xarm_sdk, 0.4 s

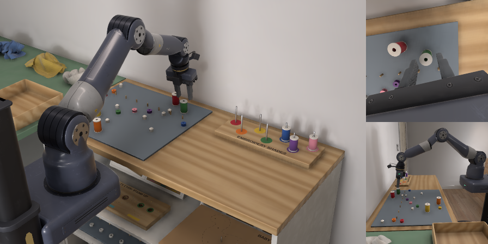R 721 81 85, 18 2 -98, 13 -99 1, 41. Base. Camera -700 -991 1009, 69 52 -51, 59 -80 -3
arm.set_servo_cartesian([720.5, 80.7, 85.0, 179.6, -10.4, 7.6])
arm.set_gripper_position(316)
base.move(0.0, 0.0, 0.0)

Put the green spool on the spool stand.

arm.set_servo_cartesian([720.4, 85.0, 80.1, 179.8, -10.2, 7.7])
base.move(0.1, -0.1, 0.0)
